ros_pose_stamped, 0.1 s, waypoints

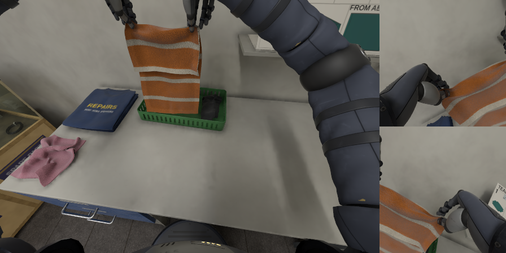R 623 -4 822, 43 6 -90, 89 -15 42, 2, tips 12 36 124, 22 52 126, 10 54 127, -13 48 122, -27 49 110. L 654 184 823, 39 -18 -90, -90 15 -42, 0, tips 17 -36 125, 22 -51 126, 2 -49 125, -12 -47 122, -28 -49 109. Base. Head 0 49. Camera 128 0 923, 66 0 -75, 0 -100 0
right_pose: {position: {x: 0.6227, y: -0.0043, z: 0.8216}, orientation: {x: 0.735, y: 0.640, z: 0.187, w: 0.124}}
right_gripper: {position: 0.0021}
right_thumb: {thumb_x: 0.0118, thumb_y: 0.0360, thumb_z: 0.1239}
right_index: {index_x: 0.0221, index_y: 0.0521, index_z: 0.1262}
right_middle: {middle_x: 0.0096, middle_y: 0.0543, middle_z: 0.1271}
right_ring: {ring_x: -0.0132, ring_y: 0.0477, ring_z: 0.1217}
right_little: {little_x: -0.0273, little_y: 0.0487, little_z: 0.1096}
left_pose: {position: {x: 0.6544, y: 0.1838, z: 0.8228}, orientation: {x: -0.621, y: 0.752, z: -0.200, w: 0.094}}
left_gripper: {position: 0.0000}
left_thumb: {thumb_x: 0.0173, thumb_y: -0.0361, thumb_z: 0.1246}
left_index: {index_x: 0.0221, index_y: -0.0509, index_z: 0.1259}
left_middle: {middle_x: 0.0019, middle_y: -0.0487, middle_z: 0.1249}
left_ring: {ring_x: -0.0123, ring_y: -0.0472, ring_z: 0.1217}
left_little: {little_x: -0.0279, little_y: -0.0490, little_z: 0.1087}
base: {forward: 0.0000, left: 0.0000, turn_left: 0.000}
head: {pan: 0.001, tilt: 0.851}

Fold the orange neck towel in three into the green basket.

right_pose: {position: {x: 0.6427, y: -0.0043, z: 0.7916}, orientation: {x: 0.720, y: 0.657, z: 0.188, w: 0.118}}
right_gripper: {position: 0.0000}
right_thumb: {thumb_x: 0.0202, thumb_y: 0.0741, thumb_z: 0.1042}
right_index: {index_x: 0.0179, index_y: 0.0268, index_z: 0.1141}
right_middle: {middle_x: 0.0054, middle_y: 0.0393, middle_z: 0.1193}
right_ring: {ring_x: -0.0129, ring_y: 0.0475, ring_z: 0.1216}
right_little: {little_x: -0.0272, little_y: 0.0492, little_z: 0.1096}
left_pose: {position: {x: 0.6744, y: 0.1838, z: 0.7928}, orientation: {x: -0.638, y: 0.737, z: -0.201, w: 0.098}}
left_thumb: {thumb_x: 0.0204, thumb_y: -0.0750, thumb_z: 0.1036}
left_index: {index_x: 0.0178, index_y: -0.0265, index_z: 0.1134}
left_middle: {middle_x: 0.0050, middle_y: -0.0390, middle_z: 0.1194}
left_ring: {ring_x: -0.0123, ring_y: -0.0473, ring_z: 0.1218}
left_little: {little_x: -0.0279, little_y: -0.0494, little_z: 0.1092}
base: {forward: 0.0000, left: 0.0000, turn_left: 0.001}
head: {pan: -0.008, tilt: 0.851}
